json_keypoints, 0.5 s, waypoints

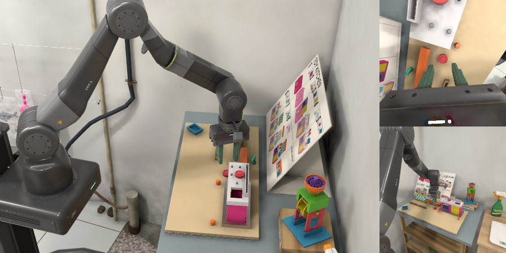R 547 205 80, 0 0 -100, -83 -55 0, 39. Base. Camera 803 -1018 1090, -24 78 -58, 95 30 0
{"arm": {"points": [547.4, 205.4, 199.6, 571.8, 221.6, 79.6, 522.6, 189.1, 79.7]}, "base": [0.0, 0.0, 0.000]}

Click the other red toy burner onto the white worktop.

{"arm": {"points": [546.5, 204.9, 149.2, 571.0, 221.4, 29.2, 521.9, 188.7, 29.2]}}
